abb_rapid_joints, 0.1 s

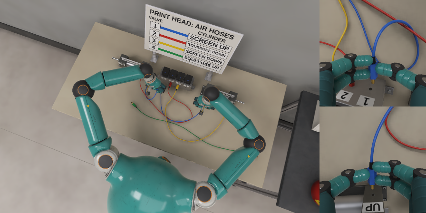R joints 109 56 -63 98 93 -99 -21, 524 -125 67, 2 -1 -100, 5 100 -1, 4, tips 0 -13 130, 12 8 131, -12 10 131. L joints 131 70 -101 99 119 -67 -43, 529 149 63, -1 -26 -97, 4 97 -26, 4, tips 0 12 129, 12 -8 130, -12 -10 130. Torso joints 380. Base. Camera 162 -3 1238, 23 9 -97, 34 -94 -1
T_ROB_R: MoveAbsJ [109.2,56.3,-63.2,98.0,93.3,-99.1,-20.9], vmax, fine, tool0;
T_ROB_R: g_MoveTo 4.5;
T_ROB_R: Set_thumb [0.0,-12.7,130.3];
T_ROB_R: Set_index [11.5,7.9,130.8];
T_ROB_R: Set_middle [-11.5,9.8,131.2];
T_ROB_L: MoveAbsJ [131.1,70.3,-100.8,99.2,119.0,-66.6,-43.4], vmax, fine, tool0;
T_ROB_L: g_MoveTo 4.3;
T_ROB_L: Set_thumb [0.0,12.3,128.9];
T_ROB_L: Set_index [11.5,-8.1,130.4];
T_ROB_L: Set_middle [-11.5,-10.2,130.3];
Set_torso [379.6];
Set_base [0.0,0.0,0.0];

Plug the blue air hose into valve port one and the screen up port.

T_ROB_R: MoveAbsJ [107.7,55.2,-64.1,93.8,91.0,-97.6,-28.6], vmax, fine, tool0;
T_ROB_R: g_MoveTo 0.0;
T_ROB_R: Set_thumb [0.0,5.2,117.2];
T_ROB_R: Set_index [11.5,-6.1,121.7];
T_ROB_R: Set_middle [-11.5,-6.2,121.3];
T_ROB_L: MoveAbsJ [128.8,67.1,-100.3,95.3,118.6,-65.7,-46.1], vmax, fine, tool0;
T_ROB_L: g_MoveTo 0.4;
T_ROB_L: Set_thumb [0.0,-4.6,116.9];
T_ROB_L: Set_index [11.5,5.6,121.6];
T_ROB_L: Set_middle [-11.5,4.6,121.7];
Set_base [0.1,0.0,0.0];
